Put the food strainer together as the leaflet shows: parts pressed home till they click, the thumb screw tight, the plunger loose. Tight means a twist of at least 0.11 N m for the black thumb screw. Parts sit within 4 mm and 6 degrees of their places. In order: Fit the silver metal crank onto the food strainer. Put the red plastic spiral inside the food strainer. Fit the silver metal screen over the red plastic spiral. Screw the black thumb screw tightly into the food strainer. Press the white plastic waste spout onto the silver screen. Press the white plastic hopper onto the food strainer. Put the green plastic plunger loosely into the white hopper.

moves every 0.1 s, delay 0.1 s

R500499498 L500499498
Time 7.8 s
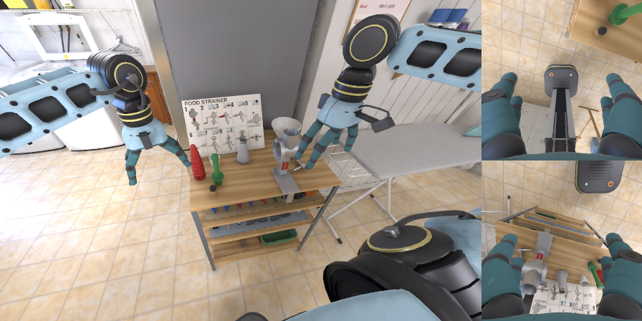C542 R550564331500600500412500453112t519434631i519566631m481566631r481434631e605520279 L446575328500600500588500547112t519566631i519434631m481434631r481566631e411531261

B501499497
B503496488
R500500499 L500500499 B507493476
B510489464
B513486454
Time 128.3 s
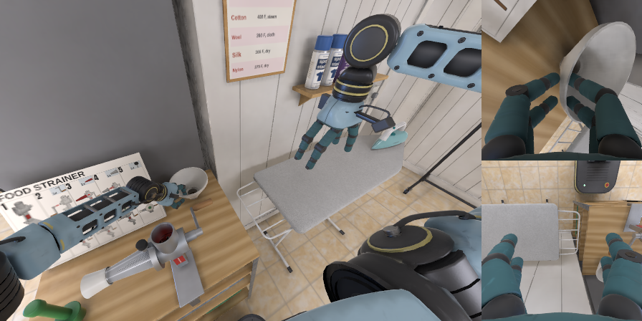C542 R550564331500600500412500453112t519434631i519566631m481566631r481434631e605520279 L434645356515585551524447581003t519510631i519491631m481487631r481512631e406570260

Lt500495500m500505500r500495500
Lt499500500i500501500m500505500r500495500
Lt500499500i500503499r500497500
Lt500485492i500525486m500521488r500479488
Lt500471480i500541466m500537469r500462469
Lt500464470i500548448m500545452r500454451
Lr500456453
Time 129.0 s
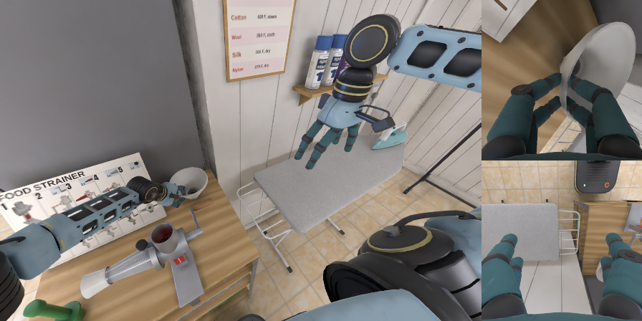C542 R550564331500600500412500453112t519434631i519566631m481566631r481434631e605520279 L434645356515585551524447581000t518506630i519495631m481495630r481506630e406570260

Lt500466472m500543454
hold
hold
L499498499
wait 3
L499493498
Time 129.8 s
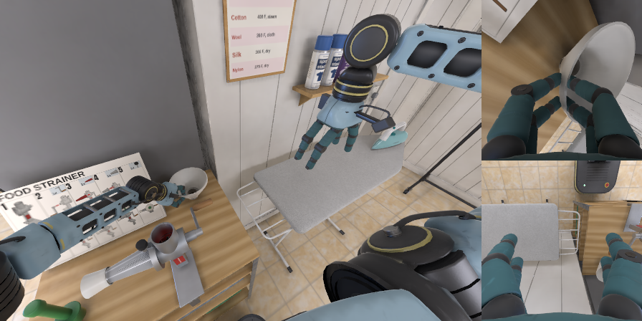C542 R550564331500600500412500453112t519434631i519566631m481566631r481434631e605520279 L433645357515585551524447581000t518505630i519495631m481495630r481505630e406570260

L499487497
L498477492501502499500
L496468486501504499500
L493455477501506499500
L491444469501508499500
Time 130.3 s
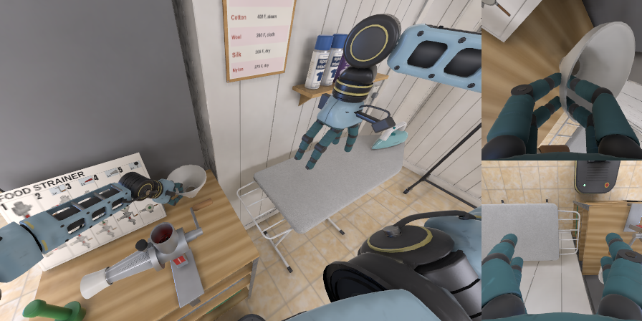C542 R550564330500600500412500453112t519434631i519566631m481566631r481434631e605520279 L433637354516585551526447580000t518505630i519495631m481495630r481505630e402566258

L491436462501509499500
L491432459501510499500t501467473i500546447
L492431457501510499500
L493432456501511499500
L494433454501512498500e478475458
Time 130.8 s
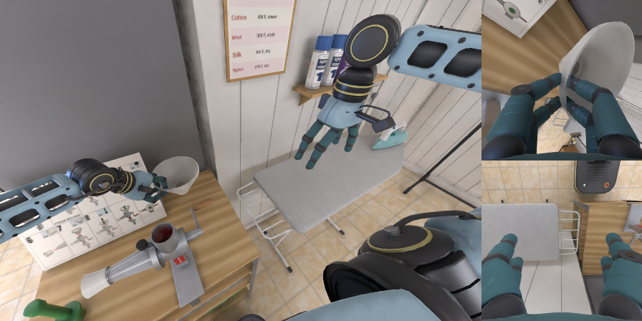C542 R550564331500600500412500453112t519434631i519566631m481566631r481434631e606520279 L429611339523583550535445576000t519505630i519495631m481495630r481505630e387554244

L495434452501514498500
L495436449501517498500
L496440447501520499500
L497448445501524499500
L497459444501528499500
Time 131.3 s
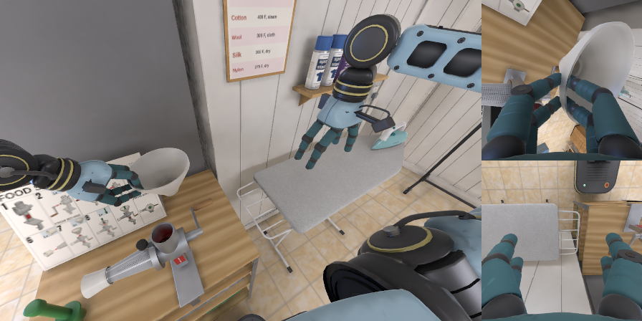C542 R550564331500600500412500453112t519434631i519566631m481566631r481434631e606520279 L427584319535582545550443565000t519505630i519495631m481495630r481505630e379545225

L496474448501532498500
L496488454501534498500
L495502464501535498500
L496510475501533499500
R500500499 L497512485500527499500
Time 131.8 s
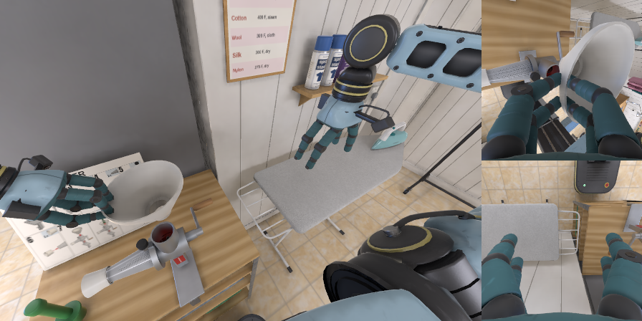C542 R550563331500600500412500453112t519434631i519566631m481566631r481434631e605520280 L426577300553581526573441535000t519505630i519495631m481495630r481505630e376547213

L499510492500519499500
L500506496
hold
L501501498500502500500
hold
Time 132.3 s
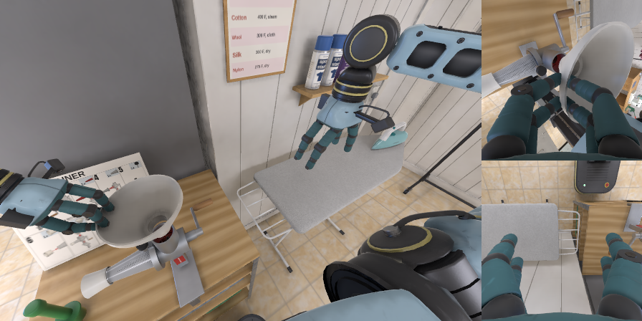C542 R550564331500600500412500453112t519434631i519566631m481566631r481434631e606520279 L426580297558580514578441519000t519505630i519495631m481495630r481505630e376549215

hold
hold
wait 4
L501499499500500501500
L501499500500500503500e501494503
L502501500500500504500
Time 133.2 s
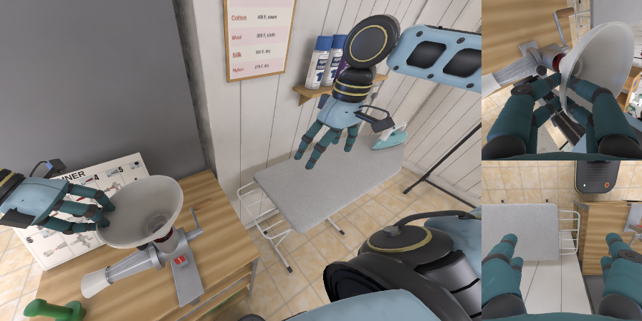C542 R550564331500600500412500453112t519434631i519566631m481566631r481434631e606520279 L426580297557581514579441518000t519505630i519495631m481495630r481505630e376549216

L502503499500500505500
L501508499
L501513498
L500517498
L500518498t501467474
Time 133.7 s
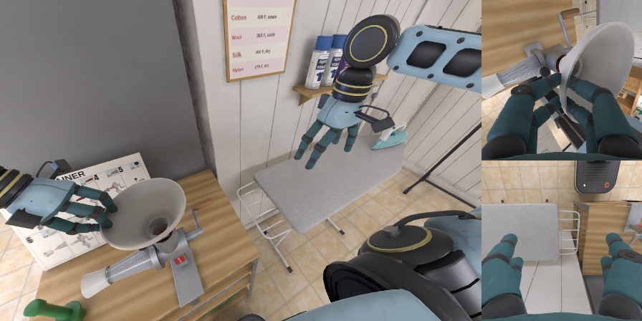C542 R550564331500600500412500453112t519434631i519566631m481566631r481434631e605520279 L426583297553584514582446518000t519505630i519495631m481495630r481505630e376548216

L500516499
L500513499
L500507499
hold
hold
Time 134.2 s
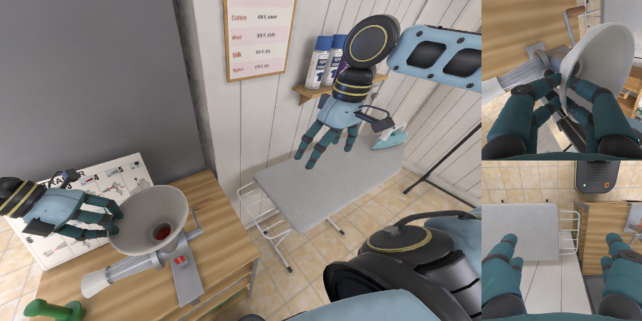C542 R550564331500600500412500453112t519434631i519566631m481566631r481434631e606520279 L426589297553584513582446518000t519505630i519495631m481495630r481505630e376550216

hold
L500500499500500500500t500482489i500531478m500527481r500472481
Lt500501500i500501500m500499500r500499500
L500500499501501500500t500502500i500498500m500498500r500502500
Lt500504500i500496500m500496500r500504500
Lt500510500i500487499m500490500r500510500
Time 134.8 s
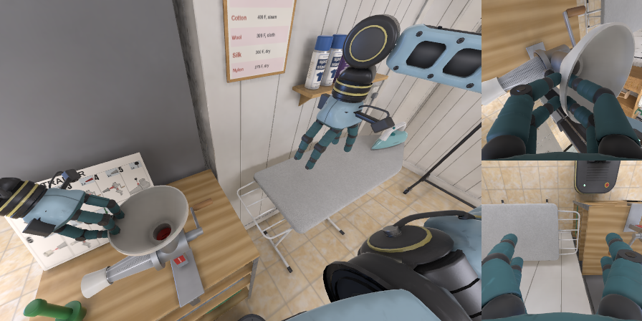C542 R550564331500600500412500453112t519434631i519566631m481566631r481434631e605520279 L426590297553584514582446518000t519508631i519493632m481493630r481508631e376550216

L501500498500500500500t500525500i500473498m500474500r500525499
Lt500532500i500467499m500468500r500534499
Lt500524500i500475500m500474500r500526500
L500500499t500512500i500486500m500485500r500514500
L499499499i500495500
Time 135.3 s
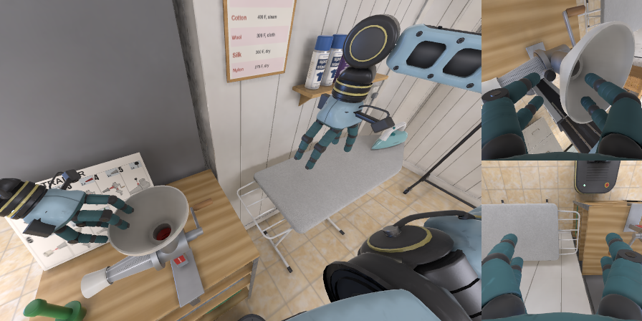C542 R550564331500600500412500453112t519434631i519566631m481566631r481434631e606520279 L426590297553584514582446518061t519539631i519462631m481463631r481538631e376550216

L497494498
L494488497499499500500
L491484497499499502500
L491480497499499504500
L495474498498500509500
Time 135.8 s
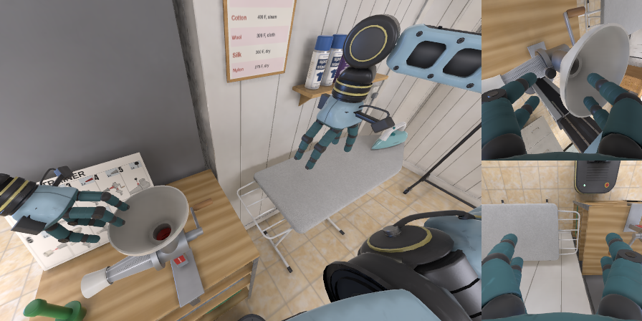C542 R550564331500600500412500453112t519434631i519566631m481566631r481434631e606520279 L424586296552584513582447519065t519541631i519460631m481460631r481540631e376550215

L501468500497501514500
L510463503495501520500
L517463505495502523500e516464536
L521473506495502524500
L524487505495502523500
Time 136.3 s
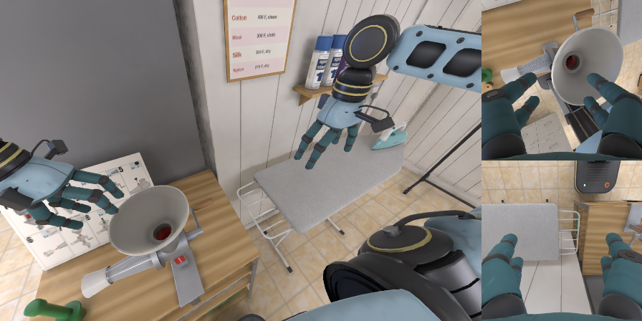C542 R550563331500600500412500453112t519434631i519566631m481566631r481434631e606520279 L426573298530595508593469520065t519541631i519460631m481460631r481540631e379541223

L527505504495503521500
L531519505496503518500
L535530505497503514500
L538533506498503510500
L533528504
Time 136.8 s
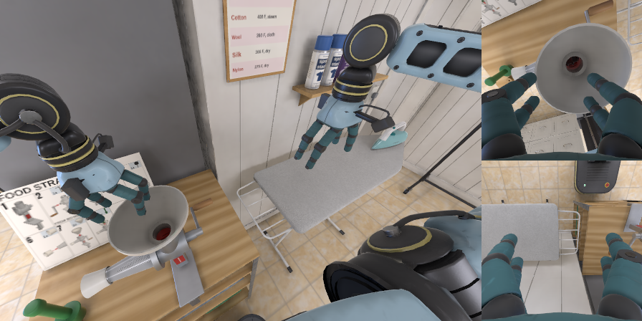C542 R550563331500600500412500453112t519434631i519566631m481566631r481434631e605520279 L438578300503600500598497517065t519541631i519460631m481460631r481540631e388532239

L525518503500502502500
L514509501
hold
L501501498
hold
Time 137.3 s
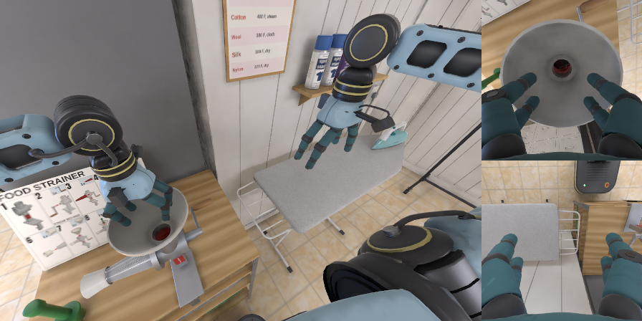C542 R550563331500600500412500453112t519434631i519566631m481566631r481434631e605520279 L446584302500600500599500515065t519541631i519460631m481460631r481540631e393533246

hold
hold
L500504498
L500511498
L499521498
L499528498
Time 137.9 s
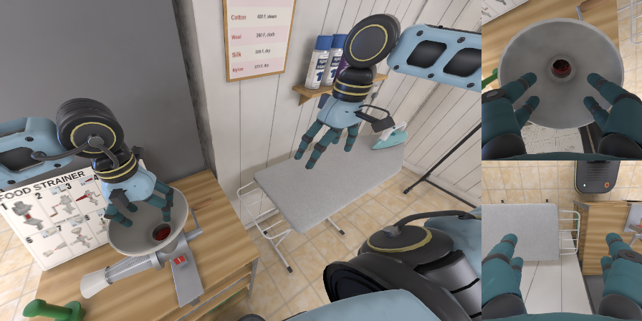C542 R550563331500600500412500453112t519434631i519566631m481566631r481434631e605520279 L446585302500600500599500515065t519541631i519460631m481460631r481540631e393534246

L500527498
L500523498
L500519498e500505502
L500518498
L500518498
